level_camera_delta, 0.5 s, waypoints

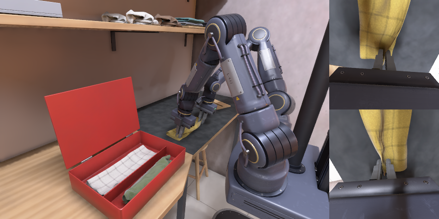R 221 455 959, -13 99 11, -76 -17 63, 10. L 82 453 791, -13 99 11, 76 17 -62, 6. Base. Camera 471, 1 38 93, 100 -2 0

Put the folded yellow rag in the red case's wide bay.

R497501503500500500495 L496503502502500501494 B500501500
